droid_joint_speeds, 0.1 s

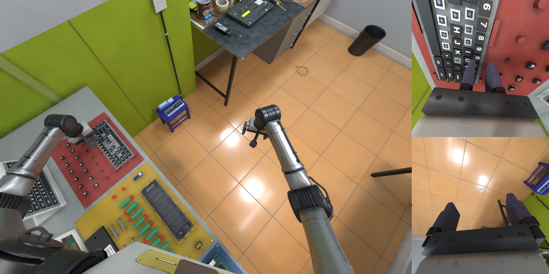R joints 37 14 -42 73 33 -95 33, 565 -139 59, 0 0 -100, 0 100 0, 94. L joints -11 57 4 80 59 -77 48, 333 632 40, 0 -1 -100, -86 52 0, 23. Torso joints 453. Camera 214 14 773, 35 9 -93, 26 -97 0

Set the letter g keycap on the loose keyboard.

[0.00, 0.00, 0.00, 0.00, 0.00, 0.00, 0.00, 0.00, 0.03, 0.11, 0.15, -0.78, 0.26, 0.18, -0.79, 0.72, 0.000]
